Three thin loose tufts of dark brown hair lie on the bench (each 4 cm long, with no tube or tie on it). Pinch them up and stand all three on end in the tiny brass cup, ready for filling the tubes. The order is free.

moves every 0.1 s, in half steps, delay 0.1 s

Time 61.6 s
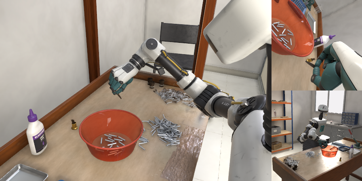C528 R483612459457590504446478419000t518537606i519552607m507543567r490541560l479540554e573603434

hold
hold
hold
hold
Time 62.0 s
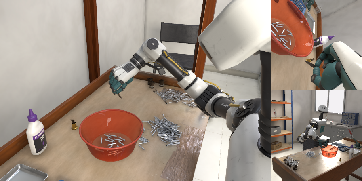C528 R483611458456589505446478419000t518537606i519552607m507543567r490541560l479540554e574604435

R491494494500498500500
R480488492504494502500
R459480483509488506500
R440474478513480510500
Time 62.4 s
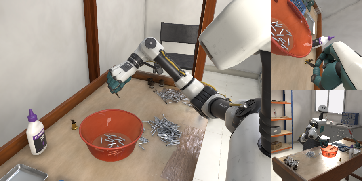C528 R480610458455589505449478417000t518537606i519552607m507543567r490541560l479540554e570605434

R423476471517470516500
R411486468521464517500
R412508466523462518500
R412526466525462519500
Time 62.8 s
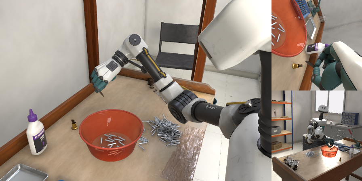C528 R463606452444583505470485406000t518537606i519552607m507543567r490541560l479540554e548606429

R420544469523466518500
R427552472517472516500
R440554478513478512500
R451548482510486508500
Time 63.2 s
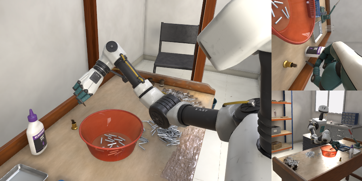C528 R446616447434575501494496400000t518537606i519552607m507543567r490541560l479540554e531606420

R464534487507494505500
R476524490504498502500
R487510495
R495502496
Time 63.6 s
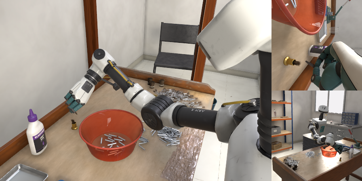C528 R438623444432573500499500400000t518537606i519552607m507543567r490541560l479540554e524604415

R500498496
hold
hold
hold
R503500497500498504500
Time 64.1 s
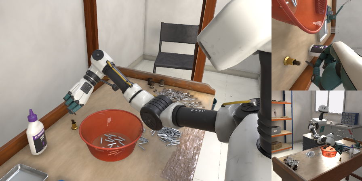C528 R438624444432573501499500400000t518537606i519552607m507543567r490541560l479540554e523604415

R505502498501494509500
R509508499501492513500
R509510499501488520500
R510514497502486522500
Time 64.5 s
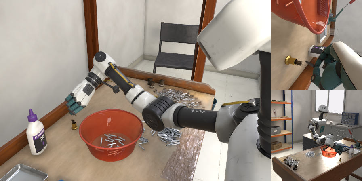C528 R438625444427568498504501400000t518537606i519552607m507543567r490541560l479540554e525605416

R510514497503486525500
R508514497503486525500
R505512498503486525500
R503510497501486524500
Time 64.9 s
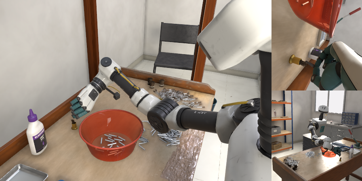C528 R439628444417554490514504401000t518537606i519552607m507543567r490541560l479540554e529609417

R502510494502486522500
R499506493503488519500
R497504492502490516500
R497502492
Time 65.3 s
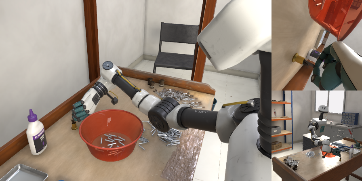C528 R439630444411541483522508403000t518537606i519552607m507543567r490541560l479540554e530608418

R498504495
R500504496
R502504496
R503504497
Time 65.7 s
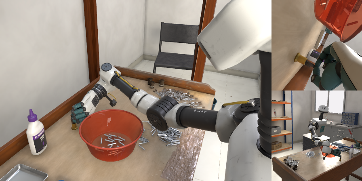C528 R438632443410539482523508403000t518537606i519552607m507543567r490541560l479540554e529607418

R505502498
R508502497
R508504497
R506506496
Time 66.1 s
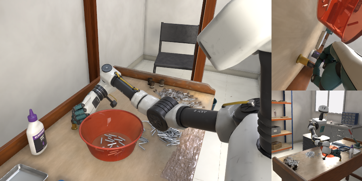C528 R438634444410539482523508403000t518537606i519552607m507543567r490541560l479540554e529607418

R503504497
R504504495
R504504495
R504504495
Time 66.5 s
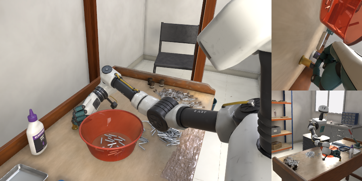C528 R439635444410539482523508403000t518537606i519552607m507543567r490541560l479540554e529607418

R502502496
R502500496
hold
R504498495
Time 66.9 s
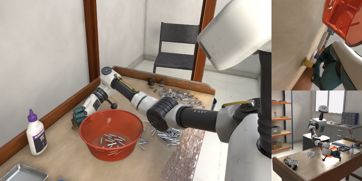C528 R439637444410539482523508403000t518537606i519552607m507543567r490541560l479540554e529607418

hold
hold
hold
hold
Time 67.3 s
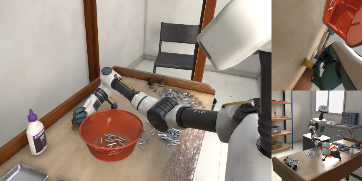C528 R439637444410539482523508403000t518537606i519552607m507543567r490541560l479540554e529607418

hold
R504494495
hold
hold
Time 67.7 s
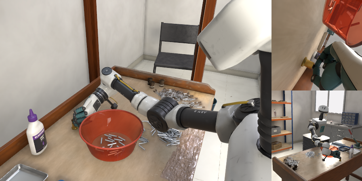C528 R439637444410539482523508403000t518537606i519552607m507543567r490541560l479540554e529608418

hold
hold
hold
hold
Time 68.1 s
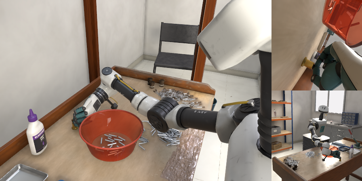C528 R439637444410539482523508403000t518537606i519552607m507543567r490541560l479540554e529608418

hold
hold
hold
hold
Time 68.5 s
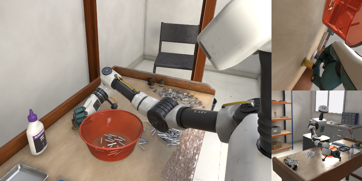C528 R439637444410539482523508403000t518537606i519552607m507543567r490541560l479540554e529608418

hold
hold
hold
hold
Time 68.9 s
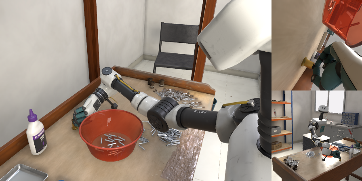C528 R439637444410539482523508403000t518537606i519552607m507543567r490541560l479540554e529608418

hold
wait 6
Ri500499499
Rt500501500i500499500
Rt500499500i500501500
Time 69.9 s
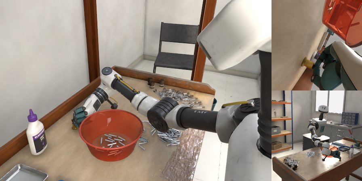C528 R439637444410539482523508403000t518537606i519552607m507543567r490541560l479540554e529608418

R504496495t500496500i500504500
Rt500493502i499507500
Rt499484502i498516500m500500502r500500502l500500502
Rt497481507i496527508m500500505
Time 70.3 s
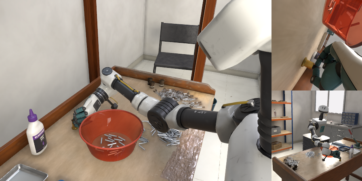C528 R439637444410539482523508403001t518534606i519556607m507544567r490541560l479540554e529608418

Rt496483507i497521507m500500505r500500502
Rt497488506i498514506m499500504r500500502l500500502
Rr500500502
Ri500503501r500500502l500500502
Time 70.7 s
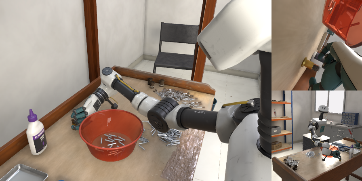C528 R439637444410539482523508403034t514513614i515582615m506543573r490541563l478540557e529608418

R503494497t500499500m500500501
R506494496t501499500r500499501
R506494496r500499501l501499501
R506492496
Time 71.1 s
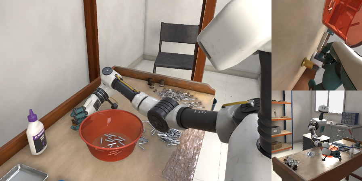C528 R439637444410539482523508403039t514510615i515584616m506543574r490541565l478540559e530608418

R503486497r500500501
R503478499
R503462503
R505448509
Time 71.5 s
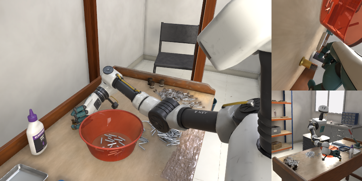C528 R440635444410539482523508403040t515509615i515585616m506543574r490540566l479539560e530608418

R510432519
R517426526
R527422528
R534430527
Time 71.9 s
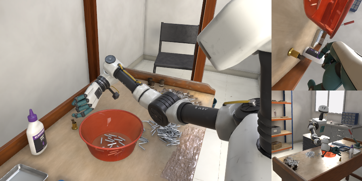C528 R441623448410539482523508403040t515509615i515585616m506543574r490540566l479539560e530602421

R532444522
R526458515
R517476505
R511486500
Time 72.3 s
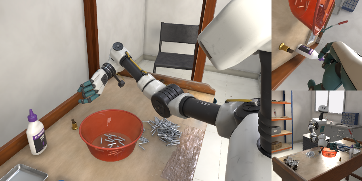C528 R447612454410539482523508403040t515509615i515585616m506543574r490540566l479539560e533598425

hold
hold
hold
hold
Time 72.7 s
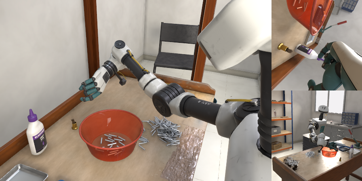C528 R448610454410539482523508403040t515509615i515585616m506543574r490540566l479539560e534597426

hold
hold
hold
hold
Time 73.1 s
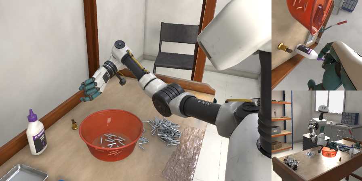C528 R448610454410539482523508403040t515509615i515585616m506543574r490540566l479539560e534597426

hold
hold
hold
hold
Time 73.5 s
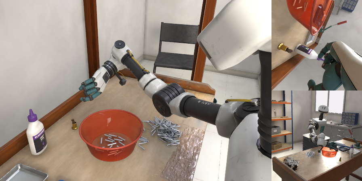C528 R448610454410539482523508403040t515509615i515585616m506543574r490540566l479539560e534597426

done
